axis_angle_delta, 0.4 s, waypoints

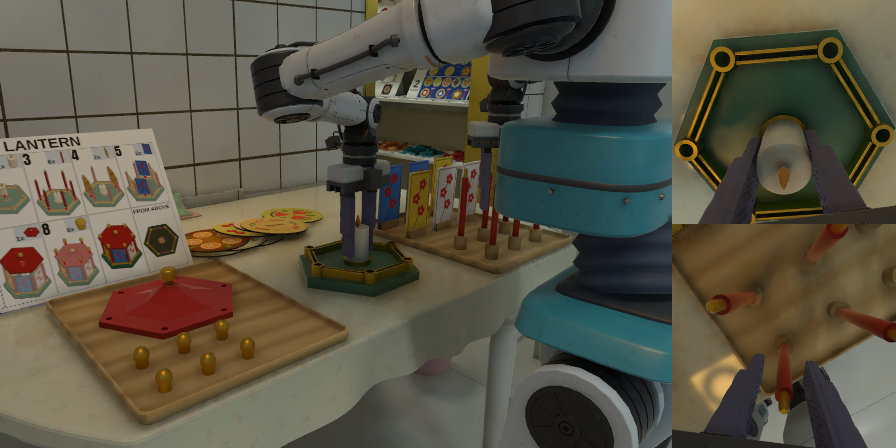R 307 -250 124, -1 0 -100, -71 -71 0, 40. L 459 5 53, 0 0 -100, -1 -100 0, 43. Base. Camera -203 745 391, 67 -69 -28, -71 -70 1

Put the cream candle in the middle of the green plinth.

right position: 0.0 0.0 -2.0; rotation: 0.46 -0.89 0.02 0.2
left position: 0.0 0.0 0.0; rotation: 0.94 0.18 -0.29 0.1; gripper: 3.3
base: 0.0 0.0 0.0
